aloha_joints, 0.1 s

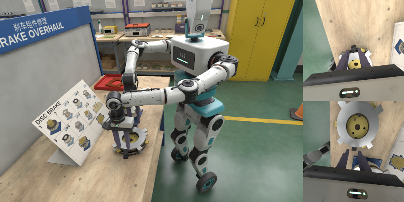R joints 101 -6 -114 59 -67 75 9, 513 54 85, -1 0 -100, 78 -63 -1, 36. L joints 86 15 -82 39 82 -91 -106, 637 206 85, 0 0 -100, 78 -63 0, 36. Torso joints 397. Base. Camera 766 798 707, -37 -75 -54, -88 47 -6
[1.499, 0.266, -1.439, 0.672, 1.439, -1.591, -1.850, 0.28, 1.765, -0.106, -1.981, 1.034, -1.167, 1.316, 0.155, 0.28, 0.397, 0.000, 0.000, 0.000]

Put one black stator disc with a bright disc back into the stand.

[1.518, 0.269, -1.520, 0.676, 1.506, -1.555, -1.843, 0.28, 1.760, -0.098, -1.986, 1.049, -1.176, 1.297, 0.161, 0.28, 0.395, 0.000, 0.000, 0.000]
